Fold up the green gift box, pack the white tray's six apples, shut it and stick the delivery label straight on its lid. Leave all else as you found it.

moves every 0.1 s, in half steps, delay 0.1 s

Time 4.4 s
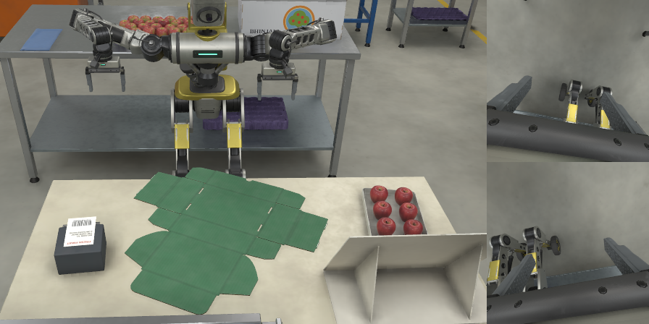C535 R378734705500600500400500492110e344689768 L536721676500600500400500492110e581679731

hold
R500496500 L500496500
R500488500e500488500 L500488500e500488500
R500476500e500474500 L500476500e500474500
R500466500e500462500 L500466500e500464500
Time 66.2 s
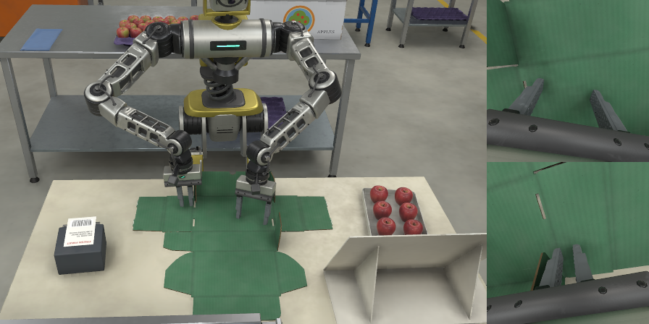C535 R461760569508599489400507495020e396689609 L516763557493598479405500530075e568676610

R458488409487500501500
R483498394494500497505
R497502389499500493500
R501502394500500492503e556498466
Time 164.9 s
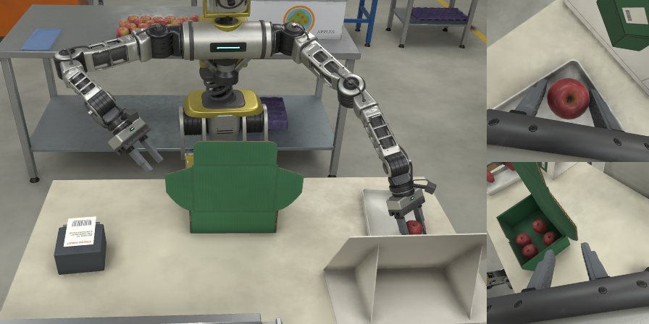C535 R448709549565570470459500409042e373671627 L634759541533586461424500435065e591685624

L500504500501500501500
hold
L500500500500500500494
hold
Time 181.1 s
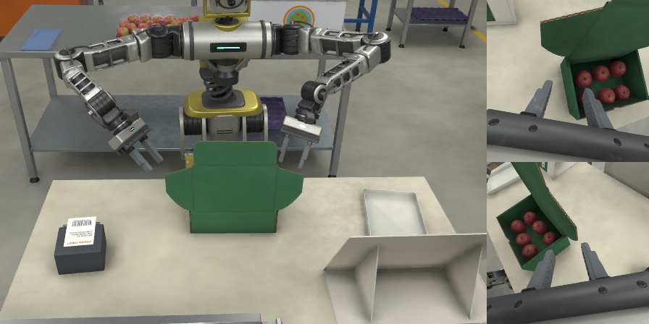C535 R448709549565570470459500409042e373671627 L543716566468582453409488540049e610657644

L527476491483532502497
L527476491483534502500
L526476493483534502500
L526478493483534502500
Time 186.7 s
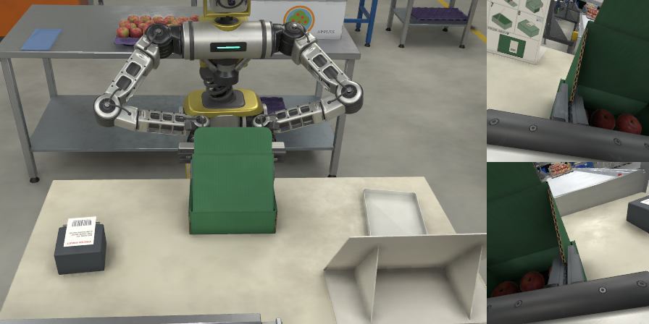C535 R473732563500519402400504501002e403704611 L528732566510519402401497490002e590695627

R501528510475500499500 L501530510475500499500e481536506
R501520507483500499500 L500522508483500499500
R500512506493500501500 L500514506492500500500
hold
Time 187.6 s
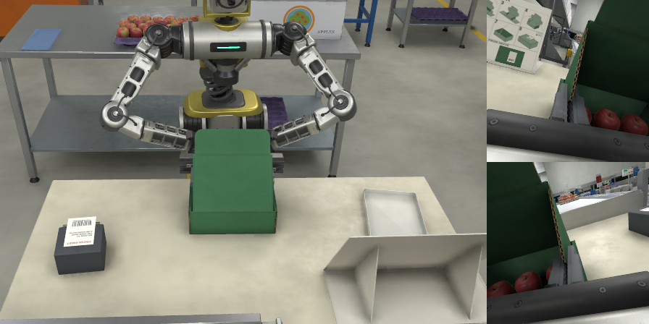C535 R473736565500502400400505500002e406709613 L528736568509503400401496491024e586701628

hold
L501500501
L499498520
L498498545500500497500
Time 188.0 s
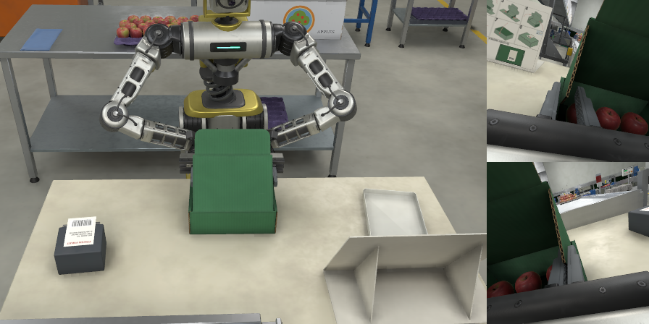C535 R473736565500502400400505500002e406709613 L528736570509503400401496490024e587701629

L498498564502502496500
L501498567502504496500e518518529
L513494542506504492500e530500527
L531490513513504485500
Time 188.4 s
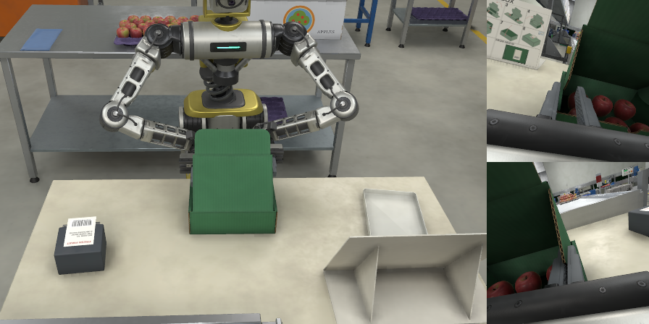C535 R473736565500502400400505500002e406709613 L529736582507505400400500493024e591703634

L543486494521506478500
R501504501 L552484488525506477504
L546482485527508476500
L536480483527510476507
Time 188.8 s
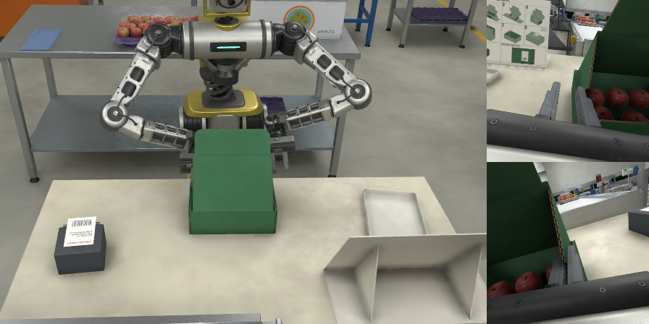C535 R473736565500502400400505500002e406708613 L539732580505522402402518499028e602691638

L525478480525512474500e531432507
L517476480524512476504
L511476479525512477500
L511476479525514477504
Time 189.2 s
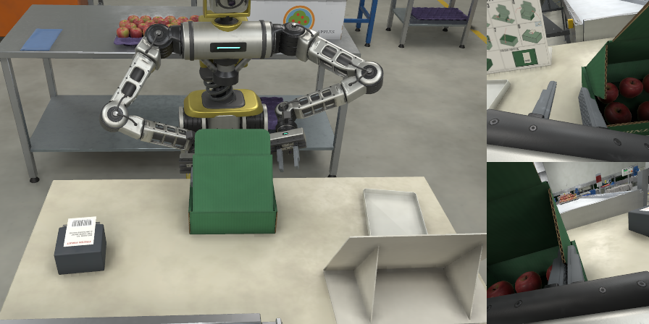C535 R473736565500502400400505500002e406709613 L543727576501539408407534513037e608678640

L509476481527514476500
L509476481527512476505
L511476479525512477500
L511476479525514477504e496442496
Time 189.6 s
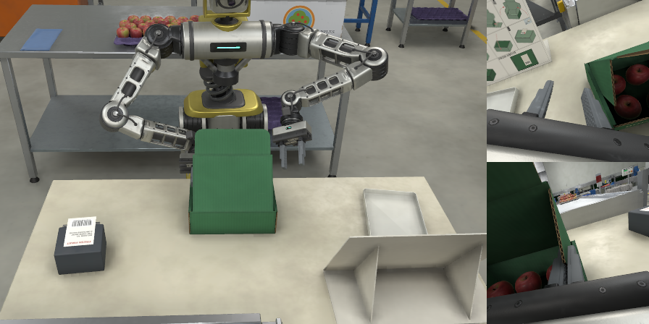C535 R473736565500502400400505500002e406709613 L546721571501557418418547532050e609666640

L509474481525514477500e489438491
L507472483525516477505
L499472487524520479500
L491470490522522480505
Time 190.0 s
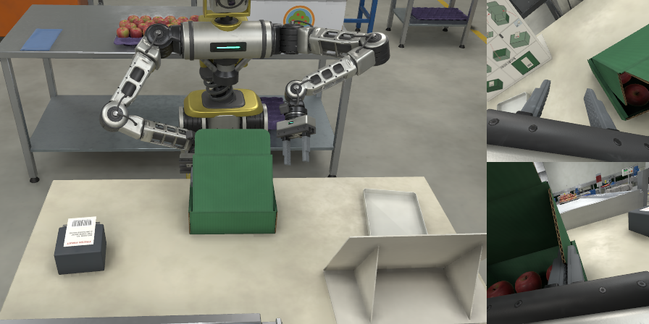C535 R473736565500502400400505500002e406709613 L546715568501569428430552549054e606653638

L485468489521524481500
L479466492521526481505
L479466495521526484500
L478466493521528484504
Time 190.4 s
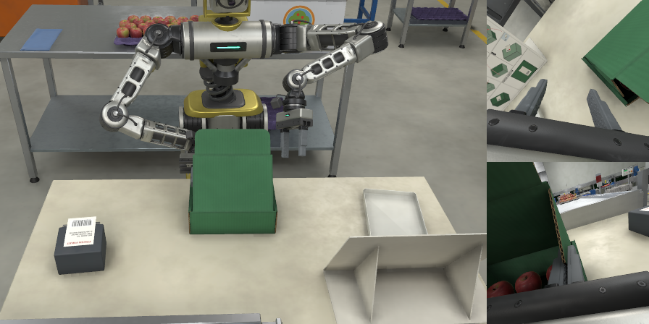C535 R473736565500502400400505500002e406709613 L542708566499580439449552568064e602644636

L479466492519528483500
L479464492519528483505
L481464493519526483500
L479464495519526483505
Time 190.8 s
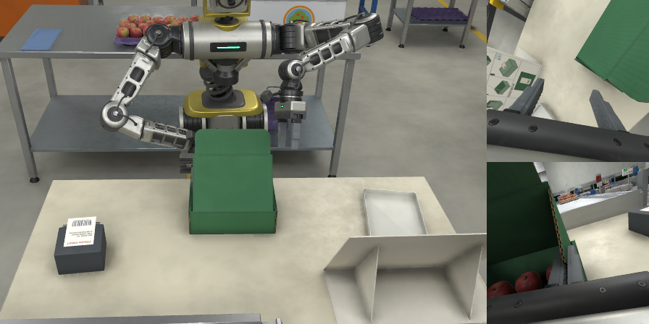C535 R473736565500502400400505500002e406709613 L538700565499588452471546584073e595638633

L476466495519528483500
L471468494519526485500
L445480496518520490500e441478467
L417492497515514492500
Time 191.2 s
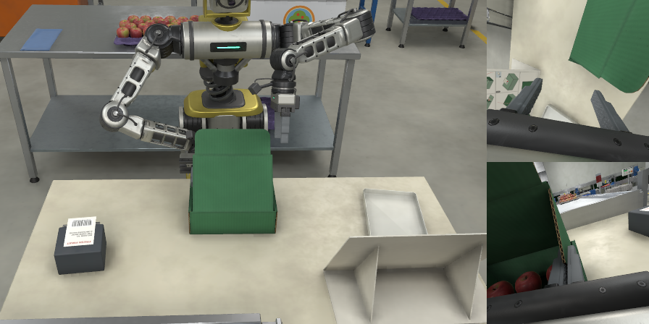C535 R473736565500502400400505500002e406709613 L530694564501594465492535593078e586633627

L401502498512508495500
L398508501510502499500
L413510503508500500500
L436508501506500500500e443502479
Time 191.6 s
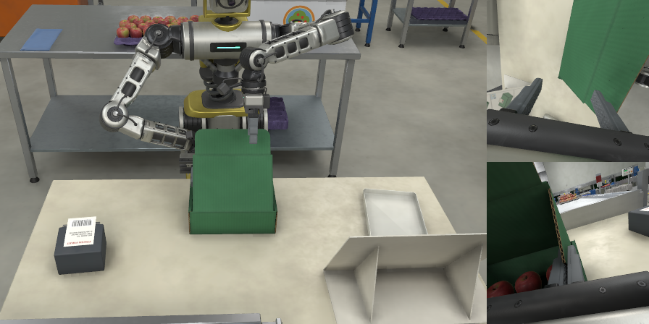C535 R473736565500502400400505500002e406709613 L509695564502596473496527596078e568633618

L465504500e468496491
hold
hold
hold
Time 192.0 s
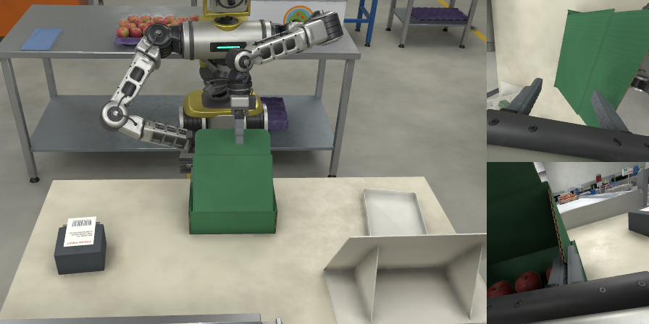C535 R473736565500502400400505500002e406708613 L504695564502596474496526596078e564633617

hold
hold
hold
L501500499
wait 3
L494514514504502502500
L486530529507504502506
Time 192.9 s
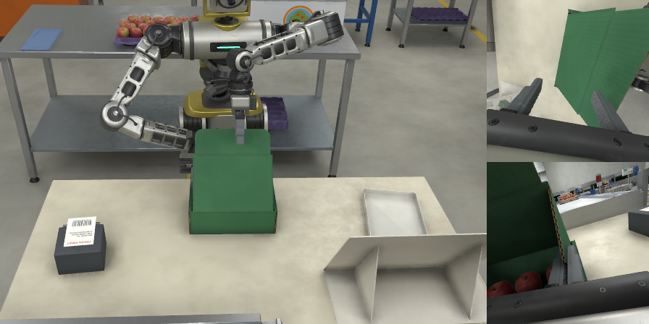C535 R473736565500502400400505500002e406709613 L504695564502596474496526596078e564633616

L488546538513502502500
L494556538520500501509
L499564525525500501500
L498566513530502500506e481542479
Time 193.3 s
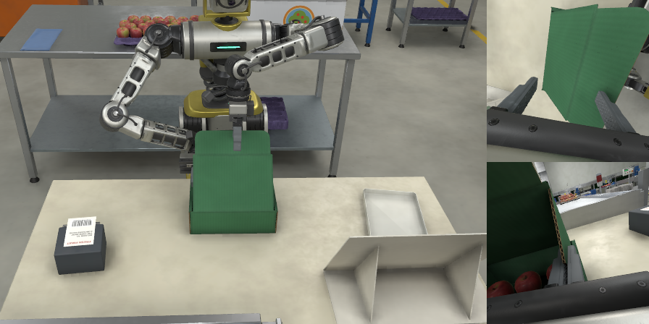C535 R473737565501502400400505500002e406709614 L502705571500599485497515599093e564639614

L499564501533500500500
L500558497534500502500
L500552494531500502500
L500544492524500500495
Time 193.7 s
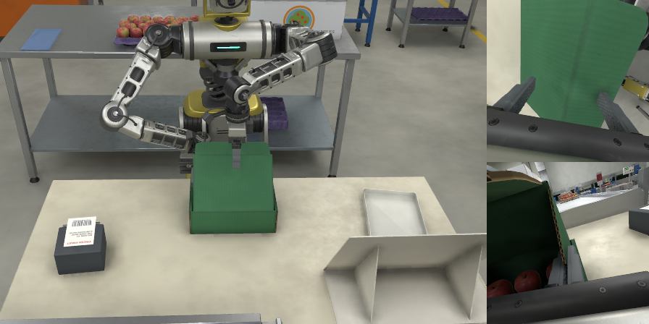C535 R473737565501503400400505499002e405709614 L502717572499599510497490599099e558651609

L500534492508500500500
L500526492492500500484
L501524489477500499500
L502522485469500498490
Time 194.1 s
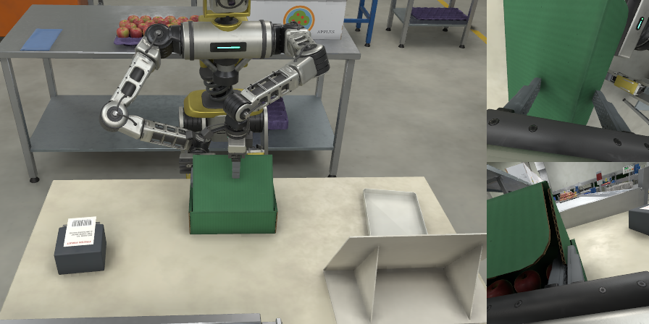C535 R473737565500504400400505500002e405709613 L502723571500599514497486599079e557653608

L502518485470500500500e517480507
L501514489479500500497
L502508490489500499500
hold
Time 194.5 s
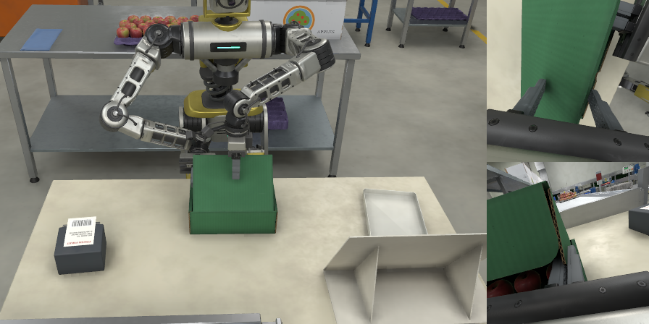C535 R473737565500504400400505500002e405709613 L502725569500600497497503600068e559650609

L502506493
hold
R500498500500500500522
hold
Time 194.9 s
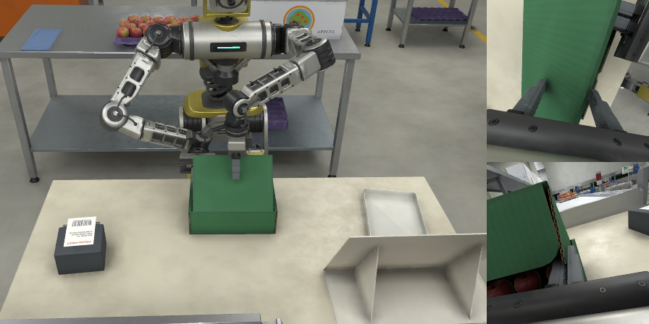C535 R473736565500504400400505500019e405709613 L502725568500600497497503600068e559650609

R500502500
hold
R498502504
R499502525499500501500
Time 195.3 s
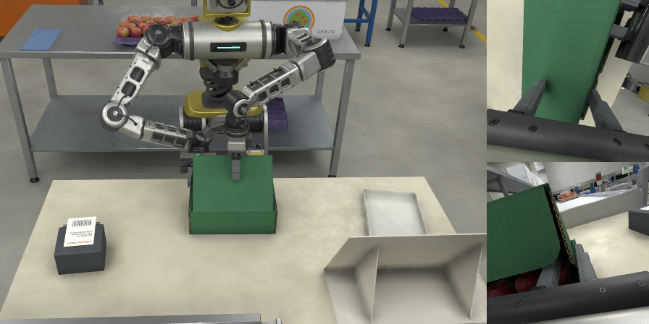C535 R473736565500504400400505500024e405709613 L502726568500600496497504600067e559650609

R497502551497498503500
R495502566498498504500
R491502568500498506500e484530539 L502504496497500500503
R480496540507498510500e462516542 L503508500490500498500
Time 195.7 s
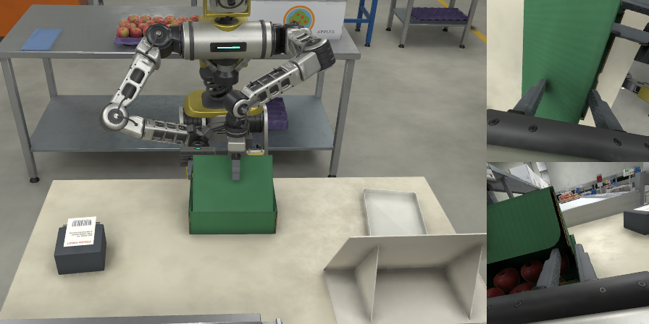C535 R472737578502503400400502499024e404713619 L502726568500600496497504600070e559650609

R461490508512496516500e445488531 L503516506483498499500
R447484486519494521500 L501524510475498499500
R439482480524494527500 L501530513469498498500
R435482478521492529500 L501534513469500498500
